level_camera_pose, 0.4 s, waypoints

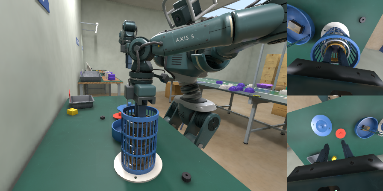R -86 27 805, 0 100 0, 35 0 -94, 40. L -5 178 384, 0 100 0, 31 0 -95, 20. Base. Camera 320, 1 24 97, 100 -4 0
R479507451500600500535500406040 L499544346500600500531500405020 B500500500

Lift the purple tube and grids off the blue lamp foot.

L499545346500600500531500405030
